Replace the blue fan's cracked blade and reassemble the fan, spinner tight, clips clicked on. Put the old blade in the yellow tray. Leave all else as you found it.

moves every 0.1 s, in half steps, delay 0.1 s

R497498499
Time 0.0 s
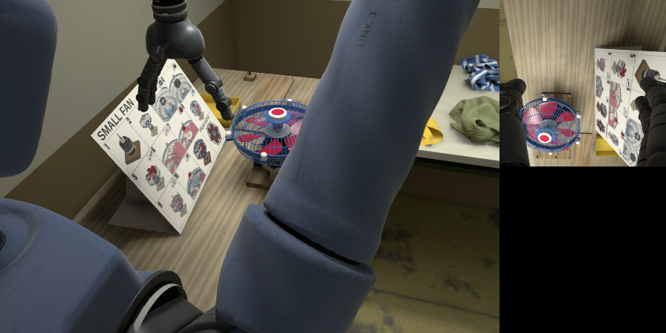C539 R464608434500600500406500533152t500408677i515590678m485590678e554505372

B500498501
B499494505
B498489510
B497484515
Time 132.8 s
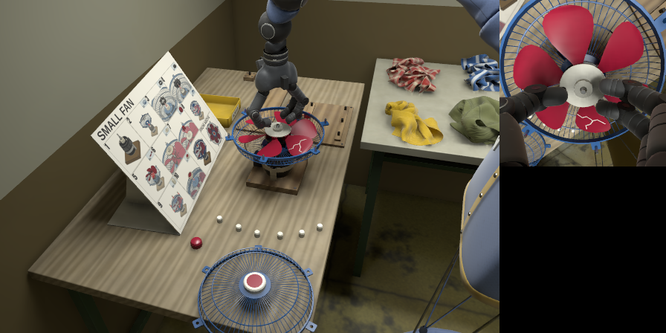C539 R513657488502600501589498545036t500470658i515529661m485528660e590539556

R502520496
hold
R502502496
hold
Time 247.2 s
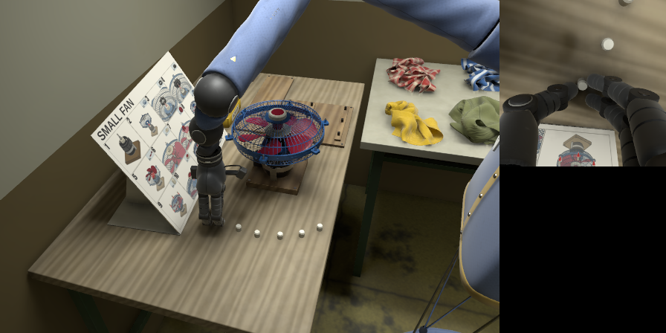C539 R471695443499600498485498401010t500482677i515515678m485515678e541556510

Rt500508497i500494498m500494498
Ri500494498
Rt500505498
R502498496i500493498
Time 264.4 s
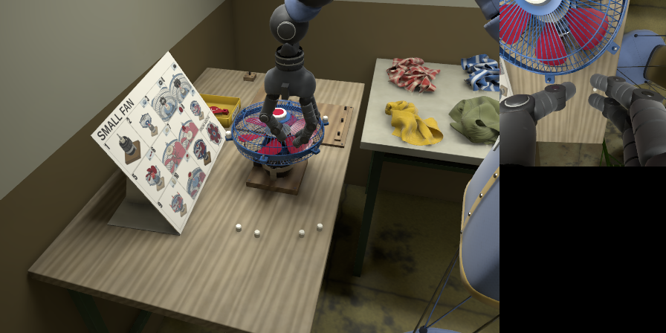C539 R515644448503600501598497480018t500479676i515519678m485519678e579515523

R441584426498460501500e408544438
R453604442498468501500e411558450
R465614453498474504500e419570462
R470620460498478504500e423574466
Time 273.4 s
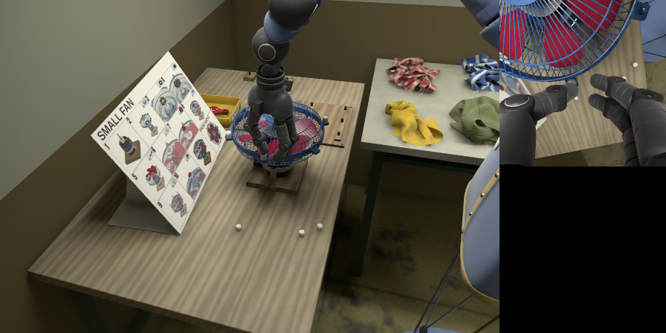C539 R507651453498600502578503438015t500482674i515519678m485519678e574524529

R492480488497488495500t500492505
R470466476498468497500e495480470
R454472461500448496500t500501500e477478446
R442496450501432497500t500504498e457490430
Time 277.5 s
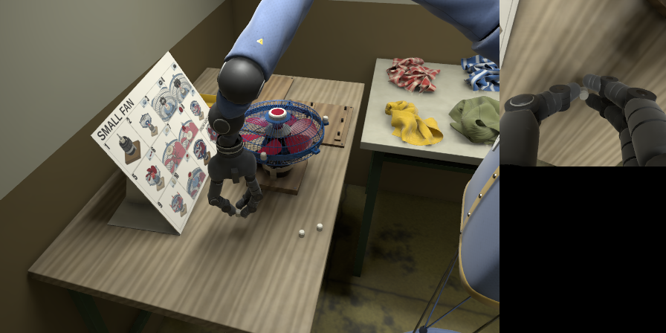C539 R486676436502600501598498520004t500486675i515509676m485515678e552533505

R512378526e556434514
R520386539501502497500t500504499m500493498e561440525
R528396555501504497500e566446536
R537412572501506497500e571452547
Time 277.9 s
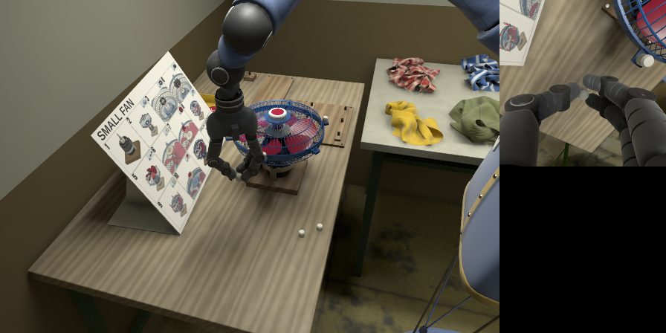C539 R489652443503600500598497519004t500486675i515509676m485515678e566519510

R545428588501506497500e575462557
R548446597501506497500e576472563
R552458602501506497500
R552470607502506496500
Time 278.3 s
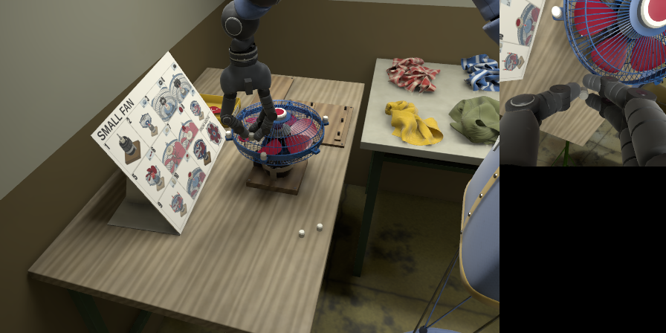C539 R499638462503600500599497515004t500486676i515509676m485515678e584511524

R553482609502506496500e571494562
R556490609502508496500e569498560
R556494609502508496500e569502560
R555502607502506496500e566508558
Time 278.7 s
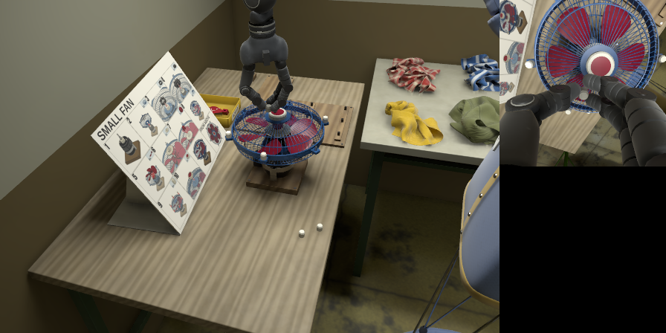C539 R510634486505600500599495509004t500486676i515509676m485515678e600511538

R555510607502506496500e563514557
R553526601502506496500e553538571
R547546591502506499500e539560579
R535556573502506499500e522566571
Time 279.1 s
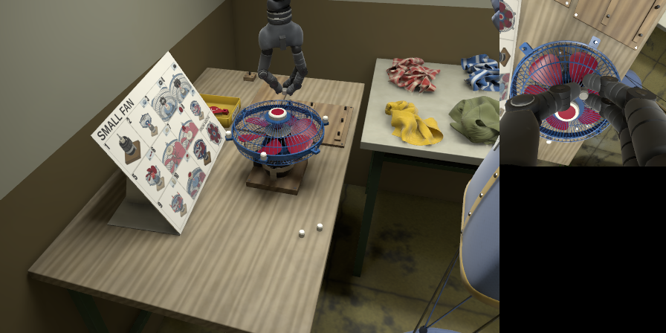C539 R522638509506600499600494505004t500486676i515509676m485515678e613518553

R524550549e508564557
R514532522e498550537
R508512505e495528518
Ri500499500m500492497
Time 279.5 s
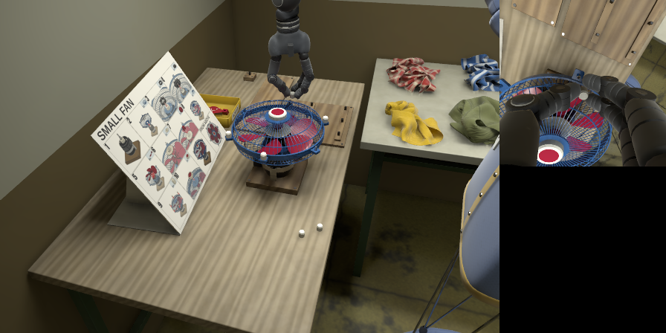C539 R526648518507600499600493503004t500486676i515509676m485515678e614527562

R502498496502500499500
hold
R498500504
R491504513497500499500
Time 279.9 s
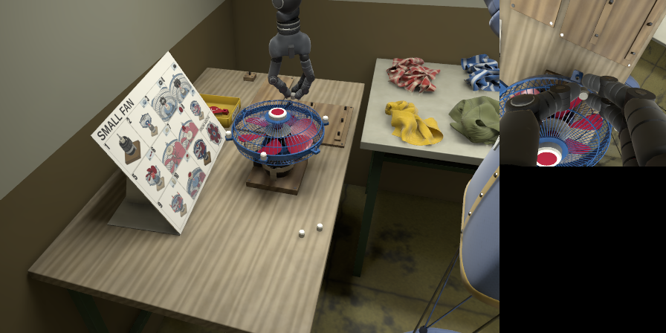C539 R526648518507600500600493503003t500486676i515508676m485515678e614527562

R491508515
R493512512497500499500
R496512505
R498508501
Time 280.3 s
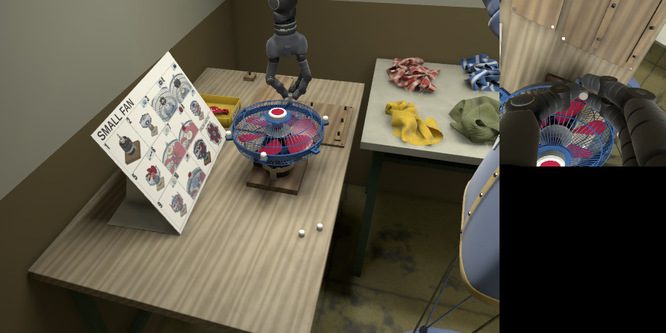C539 R524651522508600498600492503003t500486676i515508676m485515678e613530563

R501506497
R502506496
R502508496
R501508497
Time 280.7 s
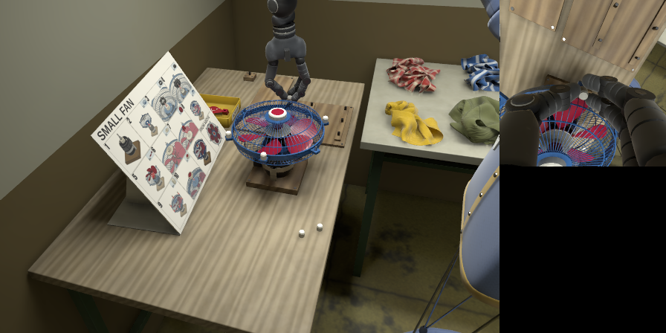C539 R524653522508600498600492503003t500486676i515508676m485515678e613531564

R501506497
R501502497
hold
hold
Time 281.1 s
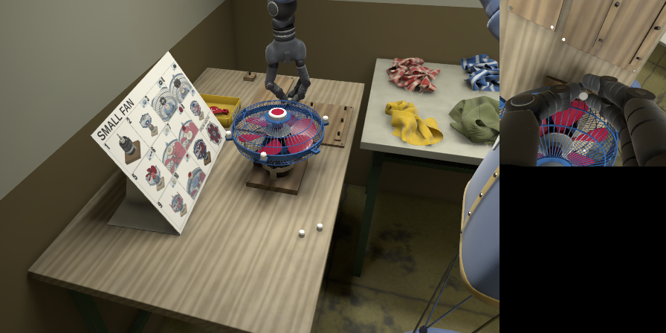C539 R524654522508600498600492503003t500486676i515508676m485515678e612532564

hold
hold
hold
R502496496
hold
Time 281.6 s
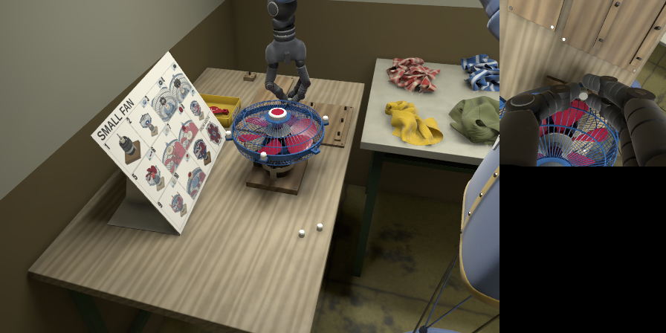C539 R524654522508600498600492503003t500486676i515508676m485515678e612532564

R501496497
hold
hold
Rt500502499m500496498
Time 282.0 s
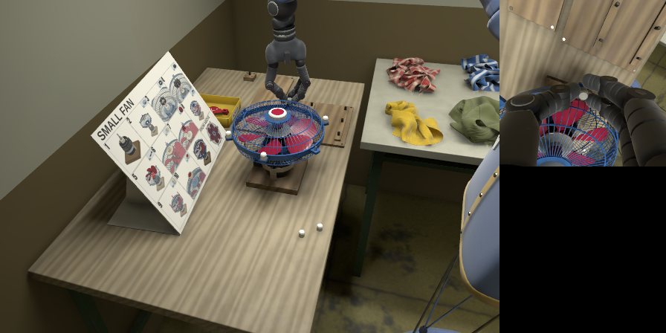C539 R524654522508600498600492503003t500486676i515508676m485515678e612532564

Rt500501500m500499500
Rt500498500i500502500m500502500
Rt500497500i500503500m500503500
Rt500496500i500505500m500504500
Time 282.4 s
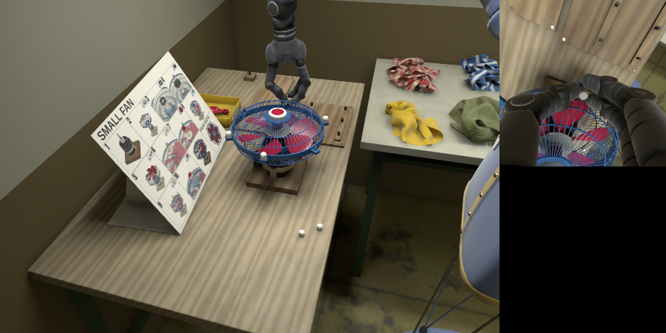C539 R524654522508600498600492503006t500484676i515509676m485516678e612532564

hold
Rt500498500i500506501
Rt500498500i500506502
R504486495i500505502
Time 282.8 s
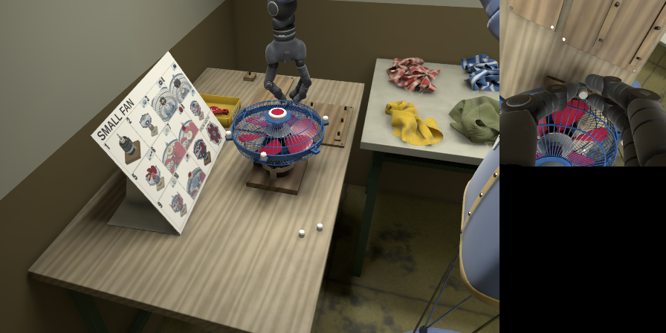C539 R524654522508600498600492503014t500481676i515514676m485520678e612532564

R508468495499500503500
R519464493502500506500i500502501
R536478489505500511500e550494515
R533498488505500511500e542502518
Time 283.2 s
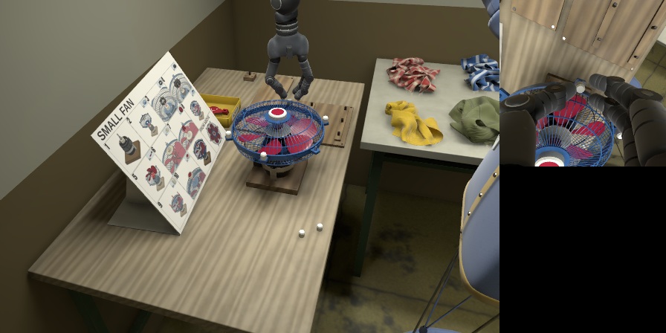C539 R527649521505600499600496503017t500479676i515518678m485520678e619530565

R519512493i500501500e519512514
R502522496e498516511
R499526498e492516510
R502522499t500498502
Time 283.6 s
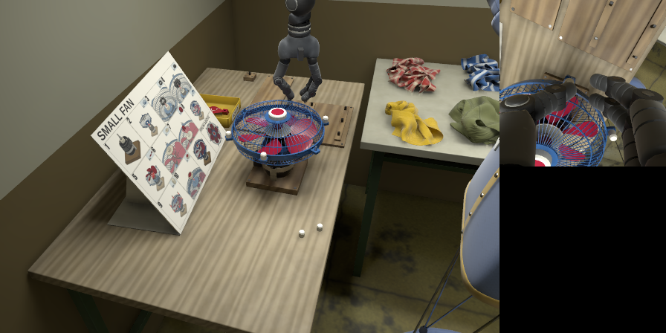C539 R529651520500600500600500503015t500482675i515519678m485520678e621531567

Rt500496503
Rt500495504
Rt500494504
Rt500493505
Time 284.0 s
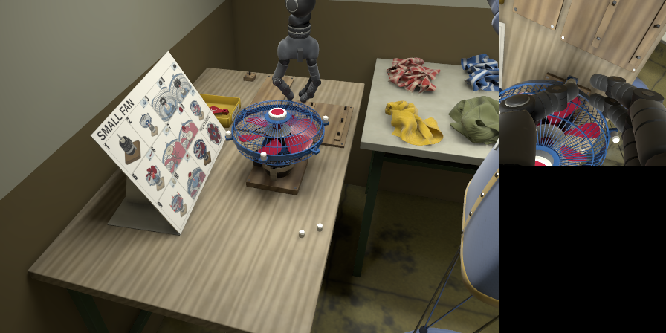C539 R529651520498600500600501503014t500483674i515519678m485520678e622531568

R506510498t500492505
R506492498
R502470489501502497500t500492504
R499442472501506497500t500493502
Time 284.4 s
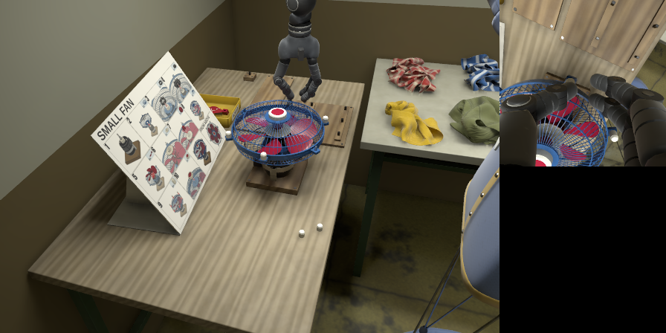C539 R530650520499600500600501503020t500477678i515519678m485520678e623530567

R498428442501512497500t500501499e491460468
R495434408501518497500t500504498e473458458
R493452386501522497500t500505498e456466457
R493472378499526498500e447476458
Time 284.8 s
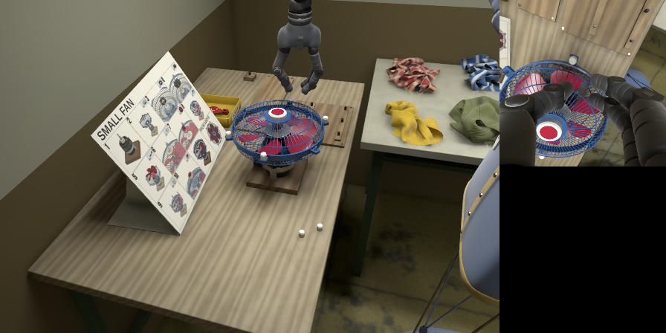C539 R529637506500600501600500493020t500477678i515519678m485520678e617521558

R495486377499526498500e442482459
R494494376497526499500e435490458
R494504376497526499500e430496457
R494514373497526499500e425502453
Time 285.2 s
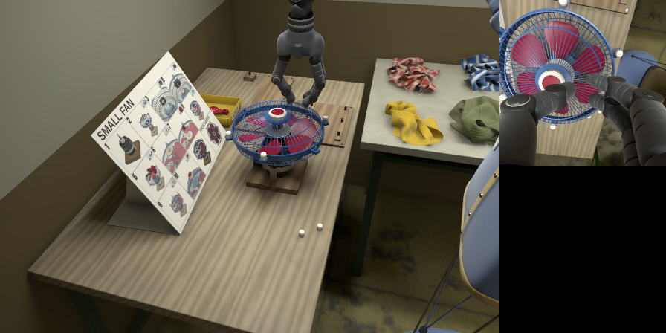C539 R527635481501600501596499474018t500479677i515519678m485520678e604517547

R493524374497526499500e419510452
R495532377497526499500e415514450
R495544382497524499500e413522449
R495556389497522499500e410532449
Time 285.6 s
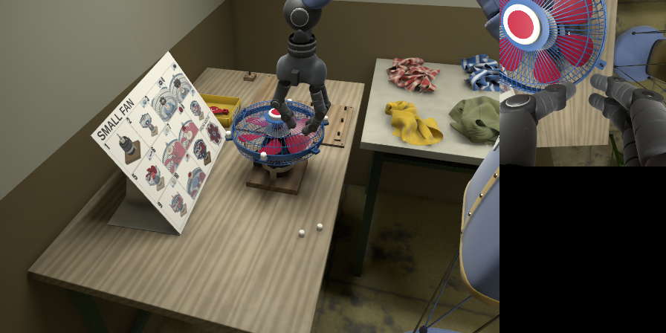C539 R526640455501600501590499456018t500479677i515519678m485520678e585518534

R496572398497522499500e408544450
R497584410497520499500e409554454
R497600426497516499500e413566461
R499610446498510501500e421574473
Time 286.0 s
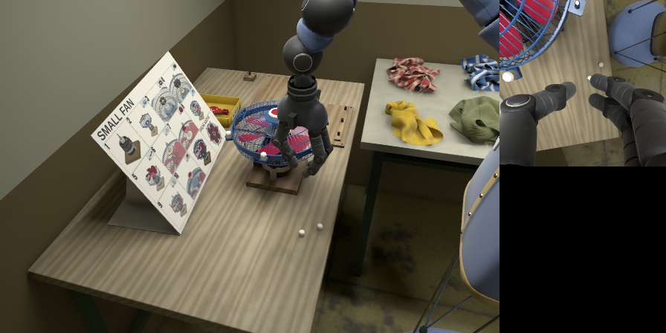C539 R525656435503600500582498443018t500479677i515519678m485520678e566528522

R501614464498506501500e428580480
R500616474498506501500e434582486
R500600478e447572489
R500574486498502501500e463556491
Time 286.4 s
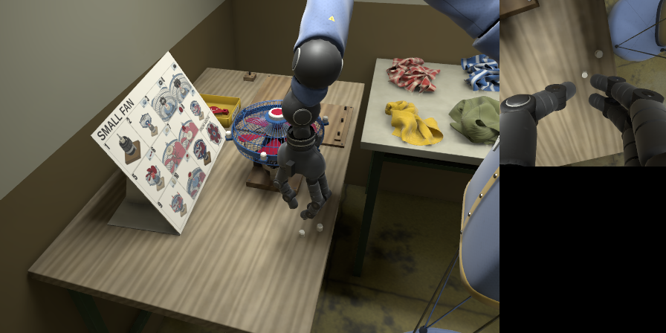C539 R524681428503600499579497439018t500479677i515519678m485520678e551543517

R502542492
R502518496
hold
hold
